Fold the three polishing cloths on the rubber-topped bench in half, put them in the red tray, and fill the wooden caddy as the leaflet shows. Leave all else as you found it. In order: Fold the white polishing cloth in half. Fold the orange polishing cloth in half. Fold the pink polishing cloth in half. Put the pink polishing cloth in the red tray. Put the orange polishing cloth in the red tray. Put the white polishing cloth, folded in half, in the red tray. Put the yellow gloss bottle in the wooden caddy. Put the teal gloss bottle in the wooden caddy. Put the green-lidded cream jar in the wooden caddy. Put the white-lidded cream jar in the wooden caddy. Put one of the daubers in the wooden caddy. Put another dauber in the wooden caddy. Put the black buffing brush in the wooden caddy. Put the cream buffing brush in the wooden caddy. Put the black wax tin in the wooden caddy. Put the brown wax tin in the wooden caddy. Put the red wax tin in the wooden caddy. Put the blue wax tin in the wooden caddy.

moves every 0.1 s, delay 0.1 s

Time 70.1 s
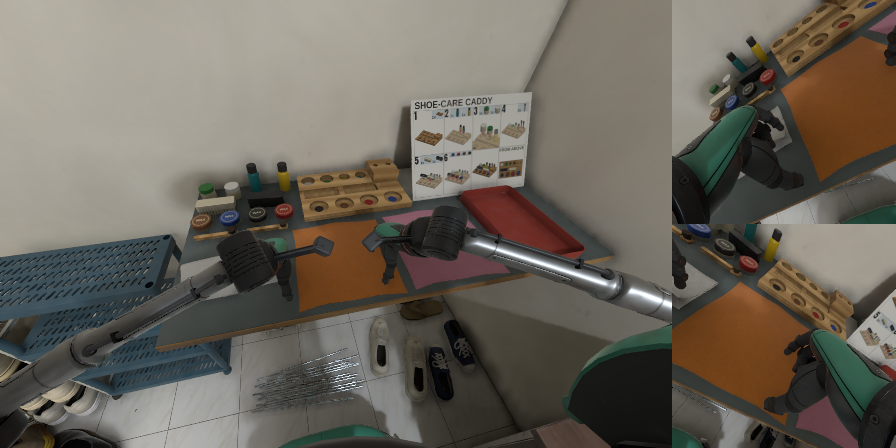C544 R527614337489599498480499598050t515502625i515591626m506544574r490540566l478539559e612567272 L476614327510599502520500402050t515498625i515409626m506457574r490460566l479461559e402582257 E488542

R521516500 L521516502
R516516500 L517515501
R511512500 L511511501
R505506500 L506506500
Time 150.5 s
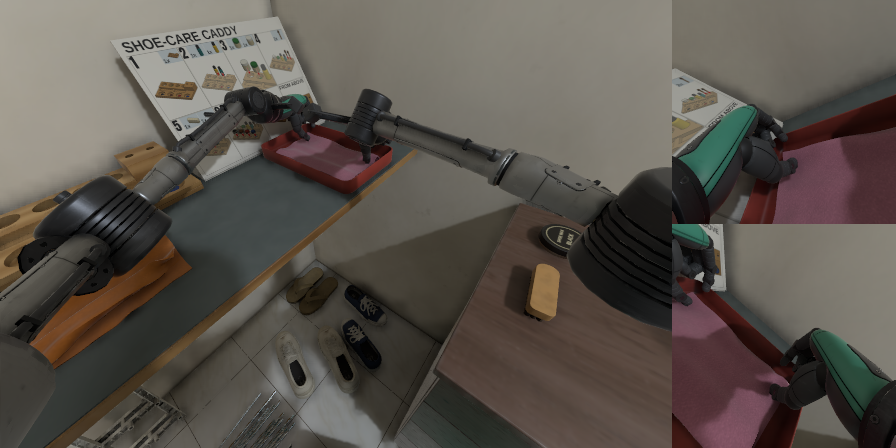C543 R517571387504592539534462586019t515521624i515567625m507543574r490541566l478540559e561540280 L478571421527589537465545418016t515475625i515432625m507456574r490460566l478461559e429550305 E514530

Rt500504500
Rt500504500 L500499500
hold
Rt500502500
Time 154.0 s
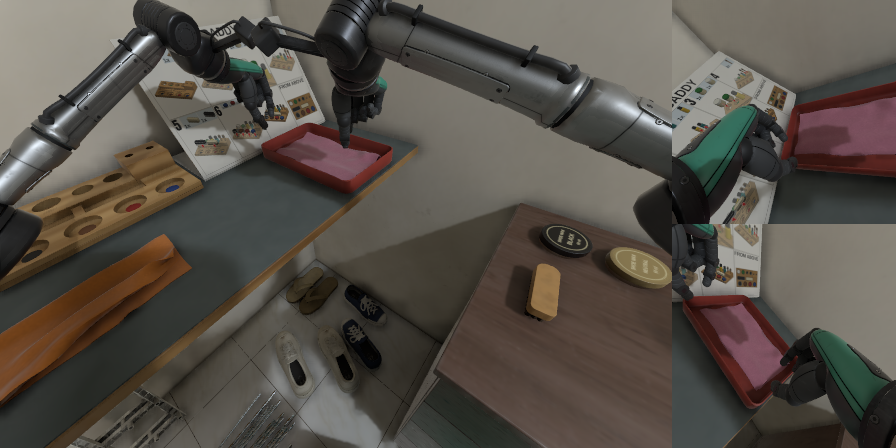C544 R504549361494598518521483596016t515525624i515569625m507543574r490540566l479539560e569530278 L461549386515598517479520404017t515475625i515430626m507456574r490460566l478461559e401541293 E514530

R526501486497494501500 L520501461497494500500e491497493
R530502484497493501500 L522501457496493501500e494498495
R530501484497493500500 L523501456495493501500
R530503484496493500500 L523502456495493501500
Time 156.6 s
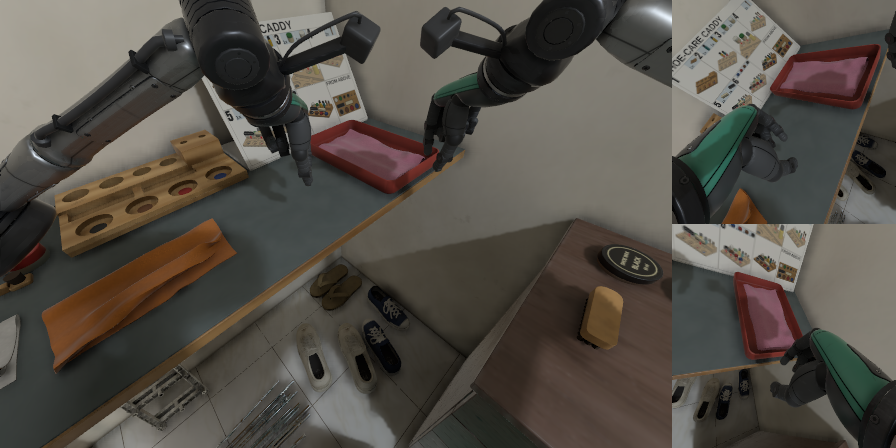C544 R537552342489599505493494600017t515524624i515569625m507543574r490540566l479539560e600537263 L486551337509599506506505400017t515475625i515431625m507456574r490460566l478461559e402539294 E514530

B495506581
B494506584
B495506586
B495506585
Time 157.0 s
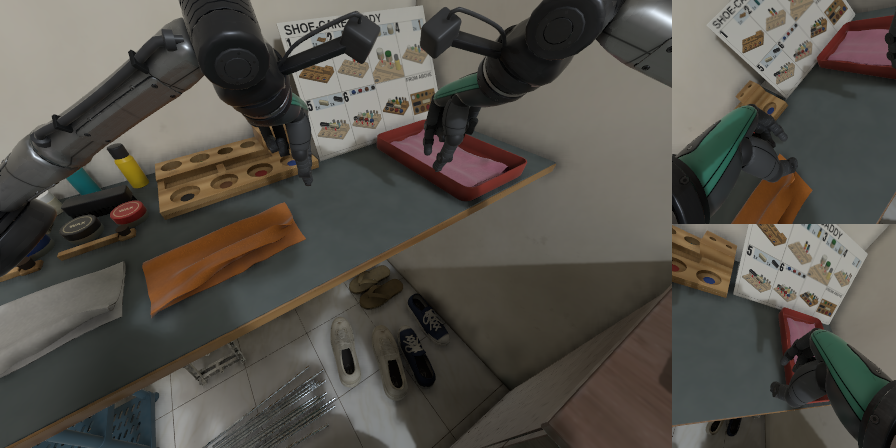C544 R537552342489599505493494600017t515524624i515569625m507543574r490540566l479539560e602537260 L486551337510599506506505400017t515475625i515431625m507456574r490460566l478461559e405539296 E514530

B495506582
B495506576
B495506570
B496505562
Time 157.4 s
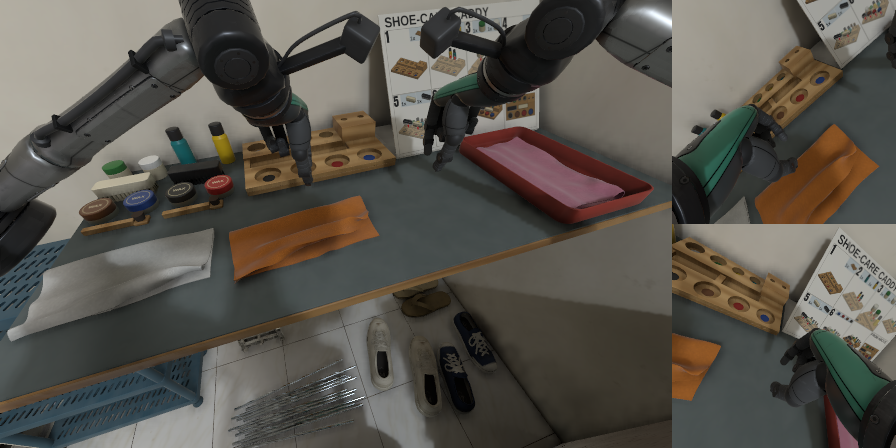C544 R537552342489599505493494600017t515524624i515569625m507543574r490540566l479539560e600537263 L486551337510599506506505400017t515475625i515431625m507456574r490460566l478461559e402539294 E514530

B497504552
B498503541
B498502530
L501500499 B499501518
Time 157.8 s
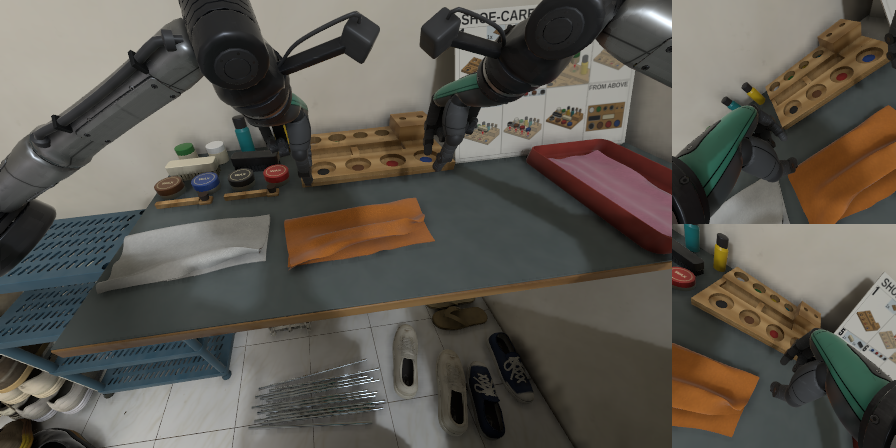C544 R537552342489599505493494600017t515524624i515569625m507543574r490540566l479539560e601537261 L486552337510599506506505400017t515475625i515431625m507456574r490460566l478461559e404539295 E514530

hold
hold
hold
R500507499499499500500 L499507498499499500500
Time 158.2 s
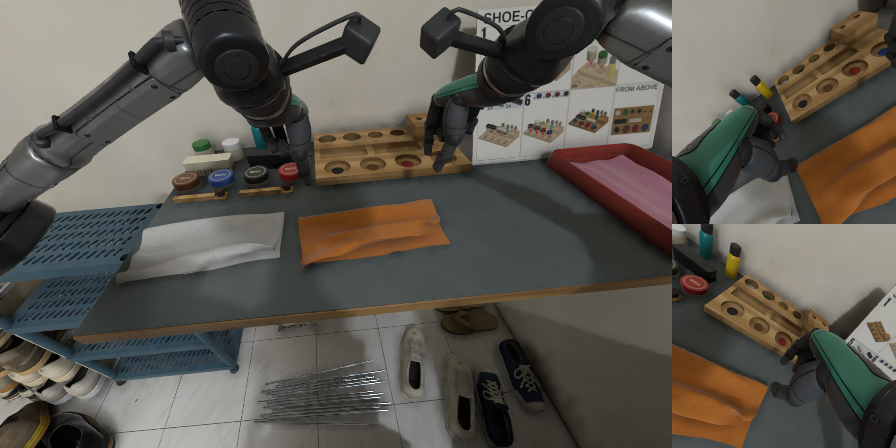C544 R537552342489599505493494600017t515524624i515569625m507543574r490540566l479539560e602537260 L486552337510599506506505400017t515475625i515431625m507456574r490460566l478461559e405539296 E514530

R498515499498499500500 L498515496498499500500
R498524499496498499500 L498524494497498499500
R498529499495497499500 L498529494495497499500
R499530499495496499500 L498530494495496499500
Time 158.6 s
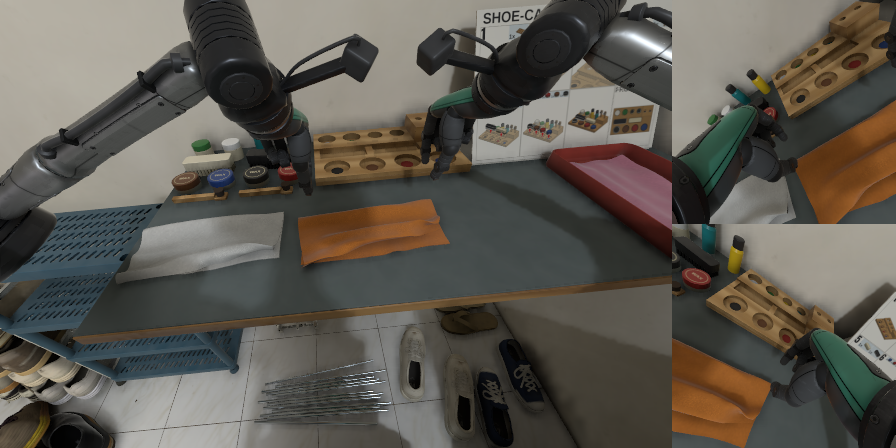C543 R537558342490599501491498600017t515524624i515569625m507543574r490540566l479539560e602540260 L485558335510599503508502400017t515475625i515431625m507456574r490460566l478461559e403543295 E514530

R499528499495497500500 L499527495495497500500
R499522499496497500500 L499523497496497500500
R499519499497498500500 L499519499497498500500
R500516500 L499516499
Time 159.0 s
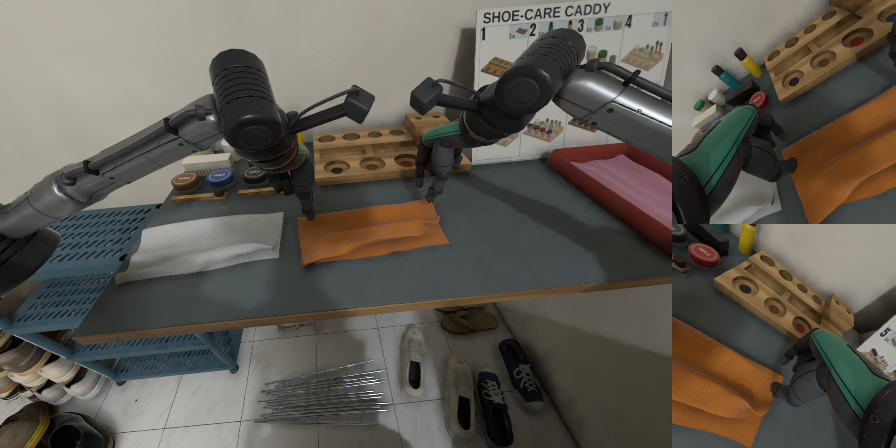C544 R536569342490599494487504599017t515524624i515569625m507543574r490540566l479539560e601544260 L485569333511599497513496401017t515475625i515431625m507456574r490460566l478461559e402546294 E514530

R500514500 L500513499
R500509500 L501509499
R500505499 L500505500
R500502499 L500503500
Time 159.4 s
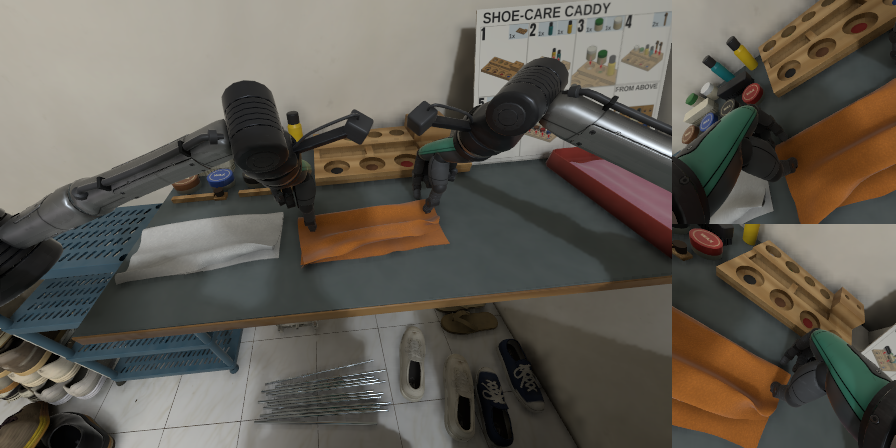C544 R536574342490599493487505599017t515524624i515569625m507543574r490540566l479539560e601546260 L485574333511599496513495401017t515475625i515431625m507456574r490460566l478461559e402548293 E514530

hold
hold
hold
R500501500 L500501500
R500502500 L500502500
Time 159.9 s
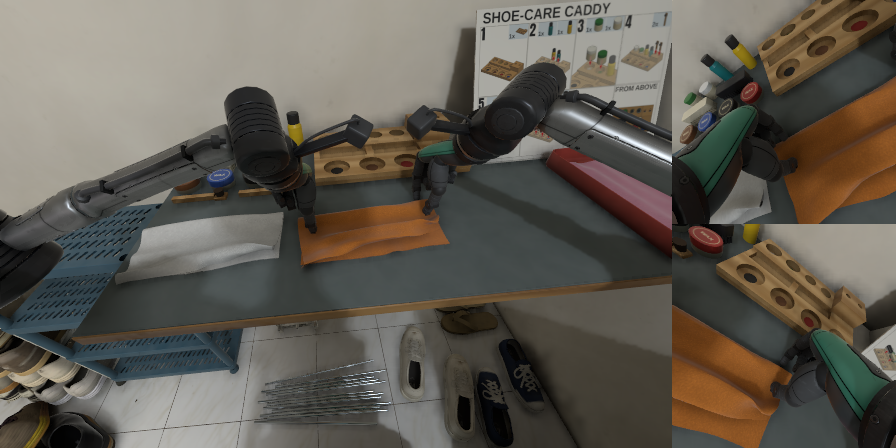C543 R536575342490599494487505599017t515524624i515569625m507543574r490540566l479539560e601546260 L485575333511599496513495401017t515475625i515431625m507456574r490460566l478461559e402548293 E514530

R500503500 L500503500
R500504500 L500503500
hold
hold
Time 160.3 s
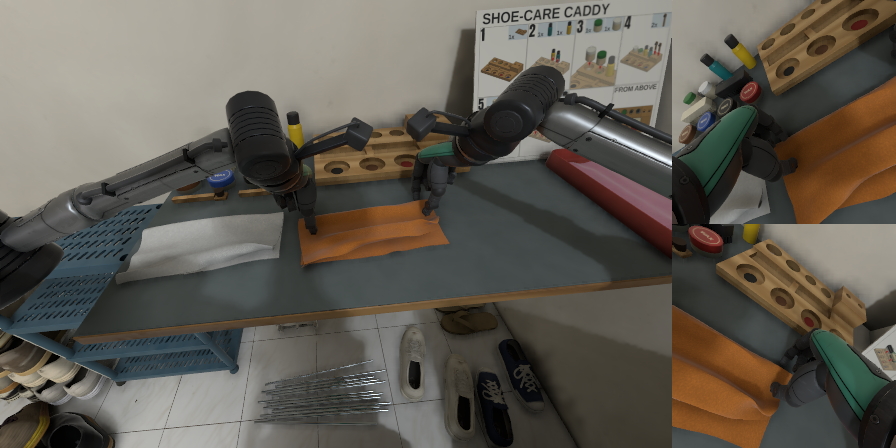C543 R536575342490599494487505599017t515524624i515569625m507543574r490540566l479539560e601547260 L485575334511599497513496401017t515475625i515431625m507456574r490460566l478461559e401548293 E514530

Rt500505500i500496500 Lt500494499i500504500
hold
Rt500506500 L500503500499500500500t500494500i500504500
Rt500506500i500495500 L500503499t500496500i500505500
Rt500505500i500495500 Lt500497500i500505500
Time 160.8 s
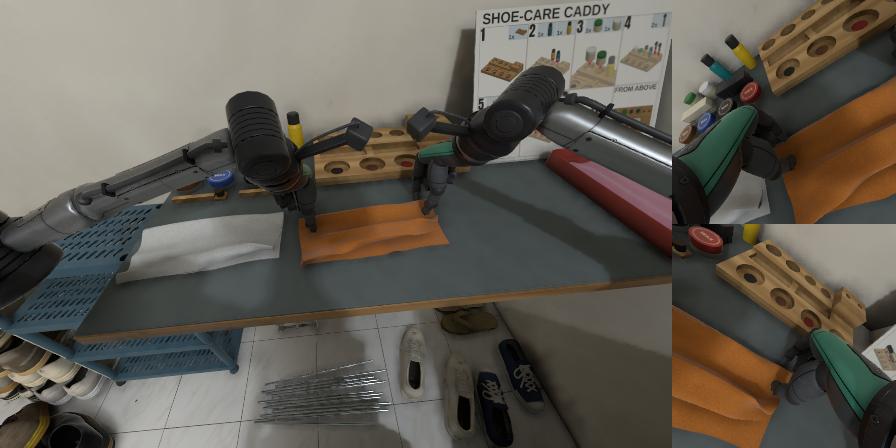C543 R536575342490599494487504599013t515527625i515568625m507543574r490540566l479539560e601547260 L485575334511599497513496401011t515470624i515432625m507456574r490460566l478461559e401548293 E514530

Rt500506500i500494500 L500503499499500500500t500495500i500506500
Rt500506499i500493499 Li501508499
Rt500506499i501492499 Lt500496500i501509499
Rt500506499i501491499 Lt500496500i501509499
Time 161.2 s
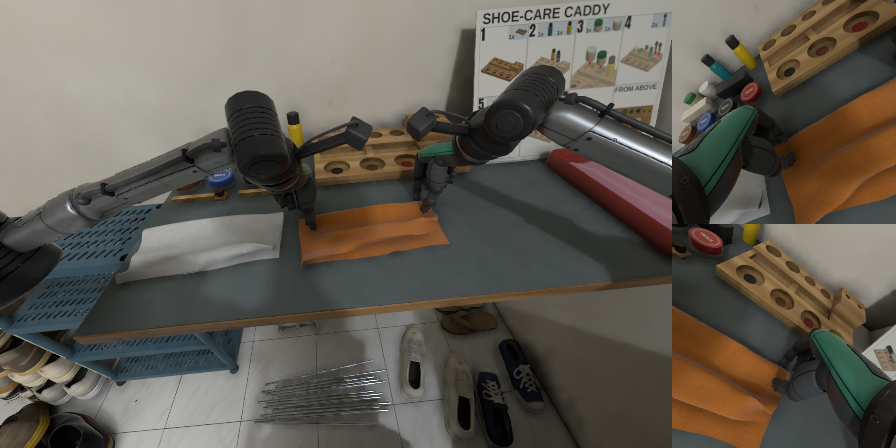C543 R536575342490599494487504599007t515533625i515567626m507543574r490540566l479539560e601547260 L485575334511599497514496401006t515465625i515434626m507456574r490460566l478461559e401548293 E514530

Rt500504500 Lt500495500i501509499
Rt500503500i501491499 Li501510499
Rt500503500i501490499 Lt500495500i501510499
Rt500504500i501491499 Lt499495500i501511499
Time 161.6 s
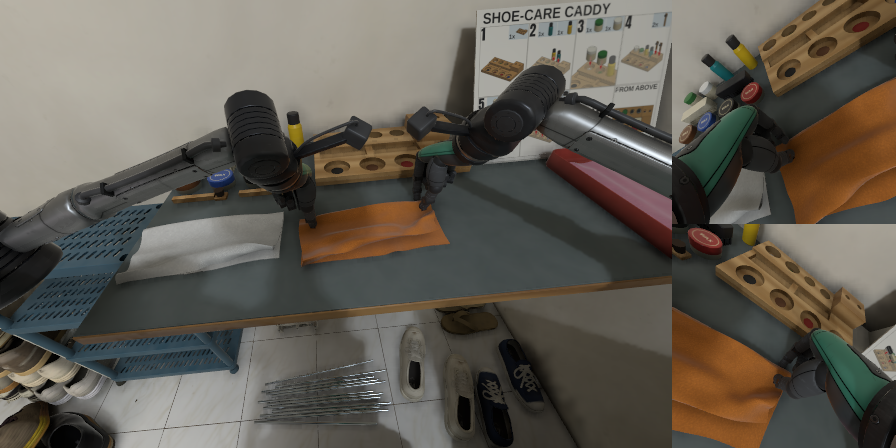C543 R536575342490599495487504599001t515537624i515563627m507543574r490540566l479539560e601547260 L485575334511599498514496401000t515461625i515437627m507456574r490460566l478461559e401548293 E514530

Rt500504500i502489499 Lt500494499i502512498
Rt500504500i502488498 Lt500494499i501508498
Rt500506500i502487498
Rt500506500i501491498
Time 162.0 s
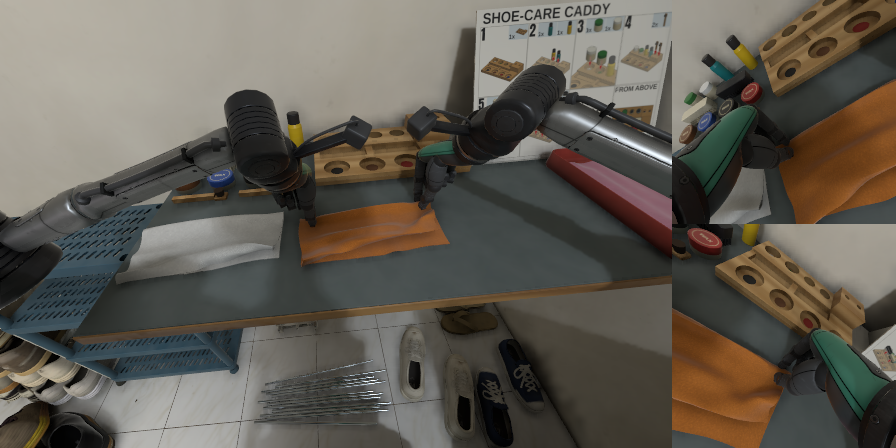C543 R536575342490599495487504599000t516540625i516561628m507543574r490540566l479539560e601547260 L485575334511599498514496401000t515458625i515438628m506456574r490460566l478461559e401548293 E514530

Rt499504499i501490497 Lt500496498i502513497l501500500
Rt500510496i502483495m500500499r500500499l500501499 Lt501490496i503520494m500500498r500499498l501500498
Rt501516493i504477492m500500497r500500497l500500497 Lt501484493i504526491m500500497r500500497
Rt501521491i504475490l501500497 Lt501484493i504524491m500500497l501500497
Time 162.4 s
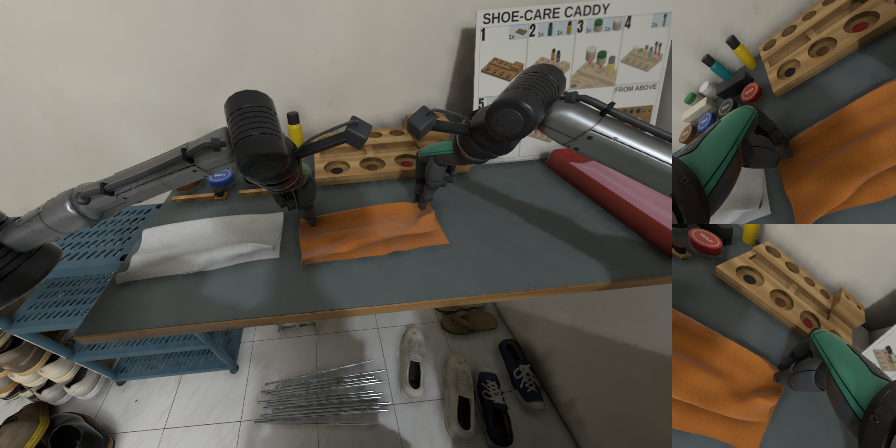C543 R536574342490599495487504599000t516540626i516557627m507543574r490540566l479539560e601547260 L485575334511599497514496401000t515456624i515441627m506456574r490460565l479461559e401548293 E514530

Rm500500497r500500497l501500497 Lm500500497r500500497
Ri501478491m500500497r500500497l501501497 Lm500500497r500500497l501500498
Rm500500497 Lm500500497l500500498
Rm500500497r500500497l500500498 Lm500500497r500500497l500500498
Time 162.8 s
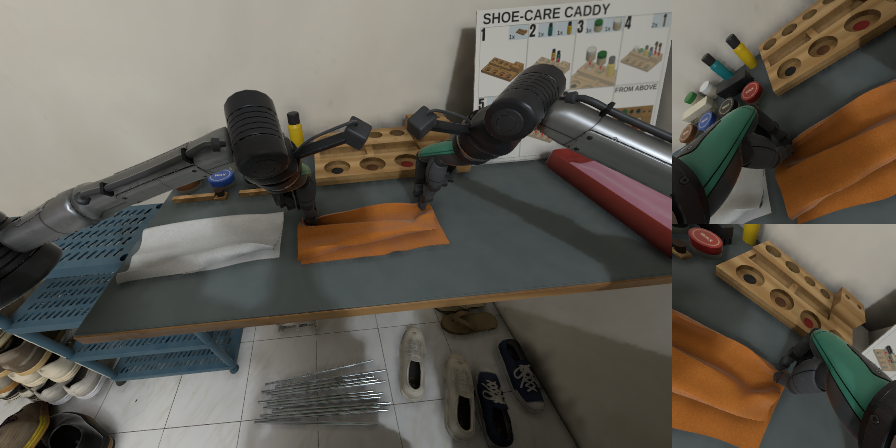C543 R536574342490599494487504599000t515540625i517555627m507543569r490540562l479540555e601547260 L485575334511599497514496401000t518455624i519443627m507456569r490460561l479461555e402548293 E514530

Rm500500497r500500497l500500498 Lm500500497l500500498
Rm500500497l500500498 Lm500500497r500499497l500499498
Rm500500497r500501497l500501498 Lm500500497l500499498
Lm500500497r500499498
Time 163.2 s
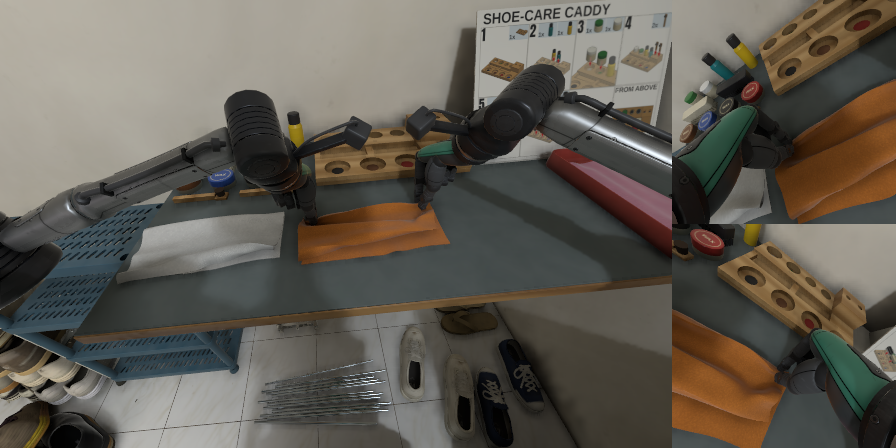C543 R536574342490599494486504599000t514540625i516555627m507543566r490540559l479540553e601547260 L485575334511599497514496401000t518455624i520443627m507456566r490460559l479460553e402548293 E514530

Rm500501498l500501499 L502503499m500499498r500499498l500499499
R503503498r499501499l500501499e503497498 L502501498500501500500l500499499
R503500498501501500500m500501499 L502498498501501500500r500499499e499496500
R502494497503501500500m500501499r500501499 L502492498502501501500r500498499l500499499
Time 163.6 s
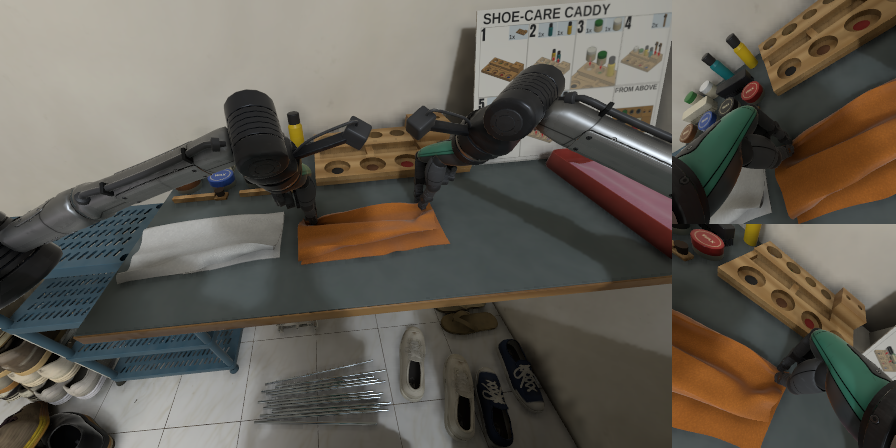C544 R536574342490599494486504599000t514540625i516555627m507544563r490541557l478541551e602546259 L485575333511599497513496401000t518455624i520443627m507455563r490459556l478459551e401548293 E514530

R501489497504501500500r500502499 L501486498503501501500t499488495i500520492
R501484497504501500500 L501483498504502500500t498493497i498515495m500500499
R500482498504502500500 L500483498505502500500t497494498i497512496
R500481498504502501500 L499482499505502501500i496509496m500500501
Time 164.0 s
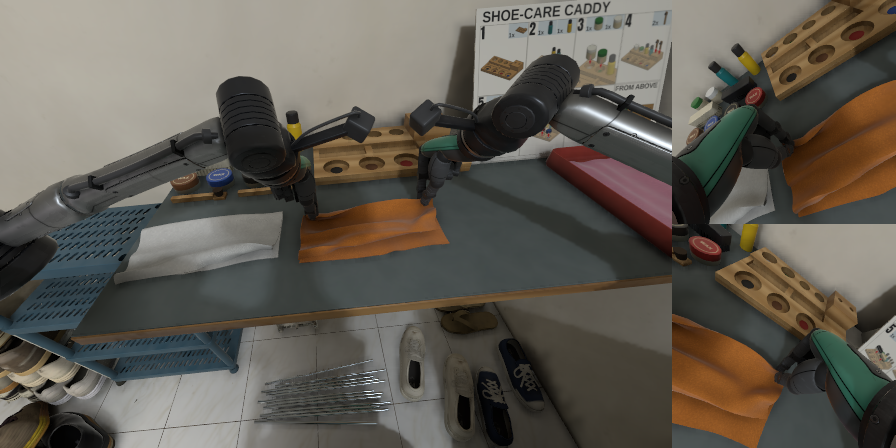C544 R536570341490599500488499599000t514540625i516555626m507545562r490543556l478541551e603544258 L485569333511599502511501401000t515455623i519447626m507455563r490457556l478458551e401545293 E514530

R500482499504502501500 L500481500504501501500t502491497i501512495m500500501
R501481499505502500500 L501480500505502500500t503489496i502513495
R501480500506503500500 L501480501506504500500t504487495i503515494
R500478500507503500500 L500479503507505500500t503486494i502516493m500500499
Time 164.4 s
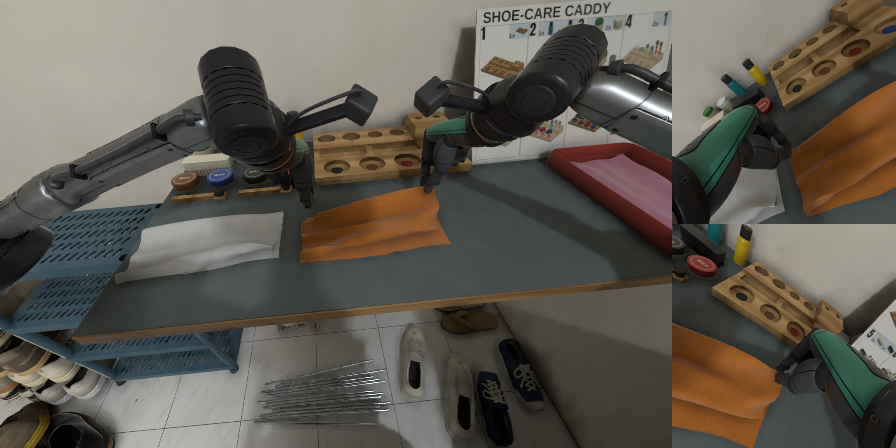C544 R536562341489599507491493599000t514540625i516555626m507545562r490543556l478541551e604542257 L485562333510599508509508401000t513456624i517447626m507455563r490457556l478458551e401543294 E514530

R500478500507503501500 L500478505507505500500t503485494i502518492
R501477501507503500500 L501477507507504500500t503493497i501511496m500499497r499499498l500499499
R502477502506504500500e502490499 L502476509507504500500t503499499i501504499m500500499r499500500l501500500e500490500
R503475504507504500500 L502475511506504500500m500501502r500501502l501501502
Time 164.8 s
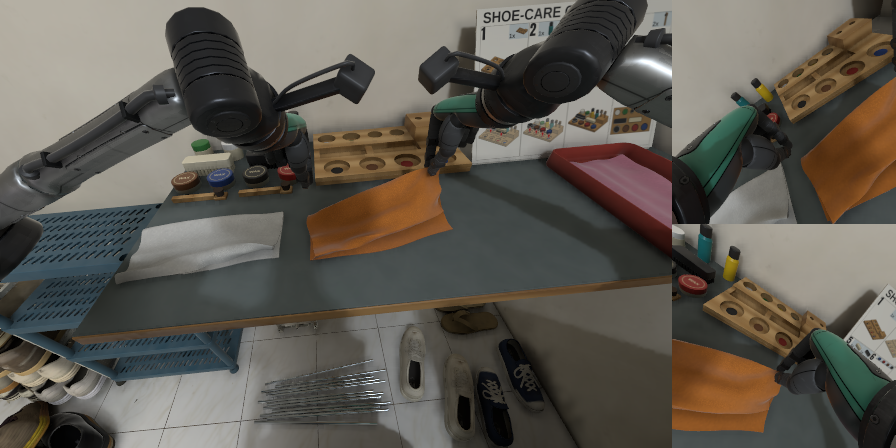C544 R537554341489598515495484599000t514540625i516555626m507545562r490543556l478541551e605541257 L485554335511598516503516401000t513455623i519447626m507455562r490457555l478458550e401541294 E514530

R503474504507504501500 L502475512506505500500i500504499m500501505r500502504l501502503
R503473504507503501500 L502474513507505500500t502498499m500501505r500501504l501502503
R503473504506503500500 L502474514507504500500
R502478504505503500500 L502478512506504500500i501503499m500500502l500500502
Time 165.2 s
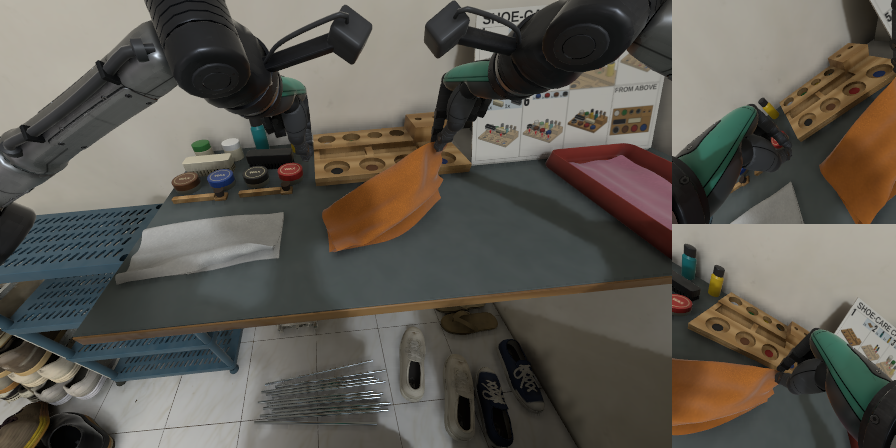C543 R538543343490596526501474596000t514540625i516555626m507545562r490543556l478541551e605536257 L486542341512596525496526404000t513458623i517447626m507456566r490458559l479460553e402537294 E514530

R501483503504503500500 L502483509504503500500r500500501l500500501
R501491502 L501490505m500500501
R501496501501500500500
L500500500501500500500
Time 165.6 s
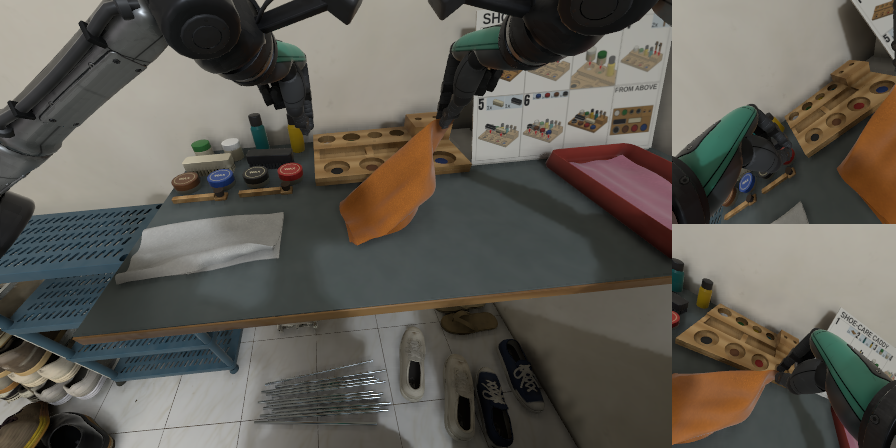C543 R539537345491595531504469595000t514540625i516555626m507545562r490543556l478541551e604535258 L487537344513595529493530405000t513458623i518447626m507456568r490458560l478460554e403536295 E514530

hold
hold
hold
hold
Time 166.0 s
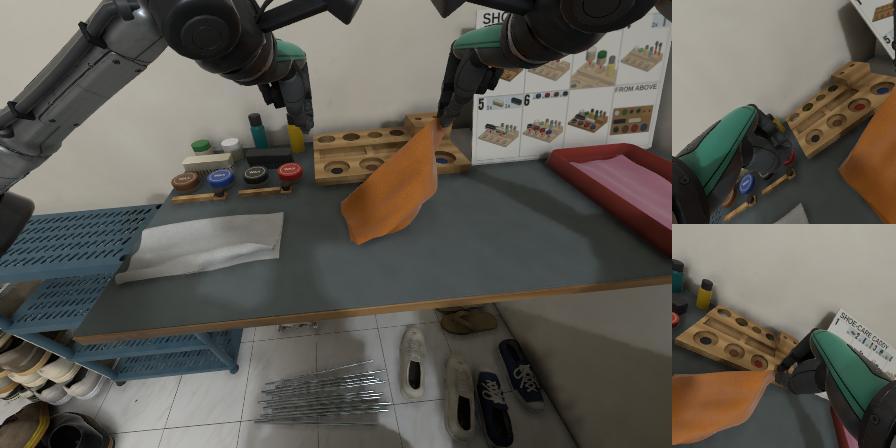C543 R539537345491595531503469595000t514540625i516555626m507545562r490543556l478541551e604535258 L487537344513595530493531405000t513458623i518447626m507456568r490458560l478460555e402537295 E514530

R499501500 L499501500
hold
hold
hold
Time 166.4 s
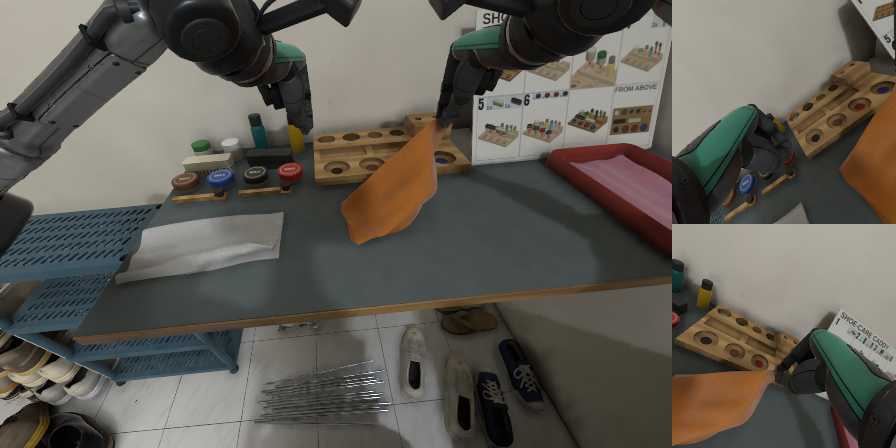C543 R539537345491595531503469595000t513540625i516555626m507545562r490543556l478541551e604535258 L486537344513595530493531405000t513458623i518447626m507456568r490458560l478460555e402537295 E514530

hold
hold
hold
hold
Lt501498499
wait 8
R503502499 L502502499499500500500i500502499
R505505499499500500500 L504504498498499500500t501504500i500497500m500500502r500501501l501500501
R509510499498500500500 L506506498496499500500t501514501i499487501m500501505r500500502l501501503
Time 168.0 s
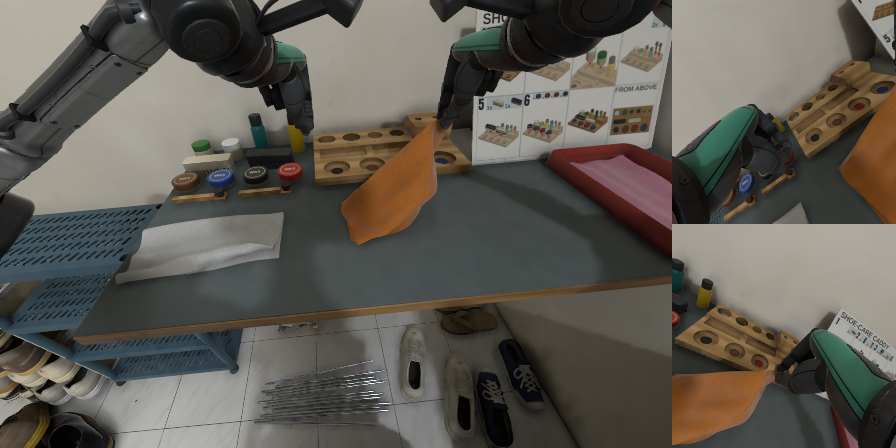C543 R540538345491595531504470595000t513541625i516555626m507545562r490543556l478541551e605535257 L487538344512595529493530405000t513459623i518447626m507456568r490458560l478460555e403537295 E514530

R510512499497500500500 L508507498495499500500t501521501i498480501m500500506r500500502l501502503
R512513500497500500500 L509509498494499500500i498483500r500500502l500501503
R511513500497500500500 L509510499494498501500r500500502
R511514500497500500500e506502493 L509511500494498501500t500503500i499498499r500500502
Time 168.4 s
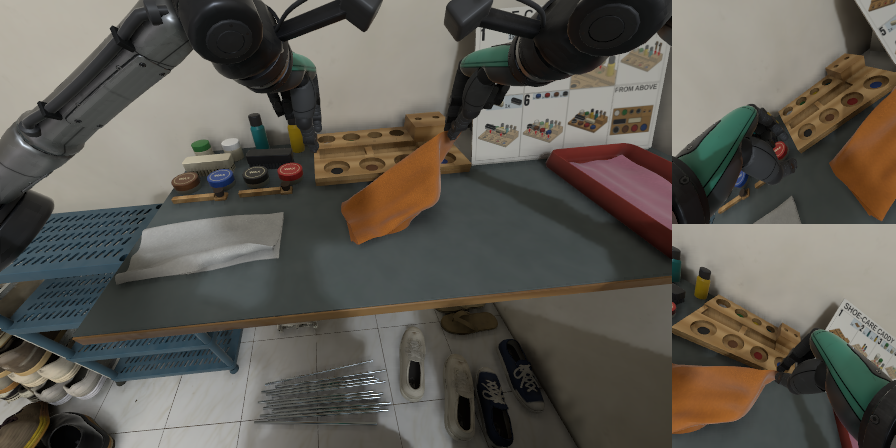C543 R544543345490596527504473596000t513541625i516555626m507545562r490543556l478541551e607538255 L490541343512597522495522403022t514478624i516428626m507456574r490459563l479461558e407537298 E514530

R511514501497500500500 L509511500495499500500r500500502l500500501
R511514502497500500500 L509512500495499500500
R509515502496500500500 L509512501494499500500r500501501
R509515503496500500500 L509513502494498500500t501499501i500501500r500501501e510501505
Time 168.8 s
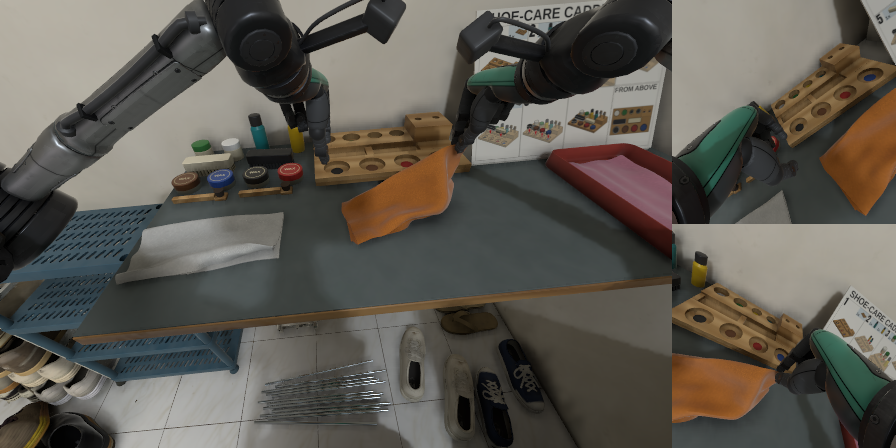C543 R548549345490597522503478597000t513541625i516554626m507545562r490543556l478541551e608539253 L494546343511598514497515401022t514479624i515428626m507456574r490459565l478461559e411539300 E514530

R509515503496499500500 L509515503494498500500e510501505
R509515504496499500500 L509515503494498500500e509502504
R508515505496499500500 L509515503494499500500t500499500
R507514505495499500500 L509514502495499500500
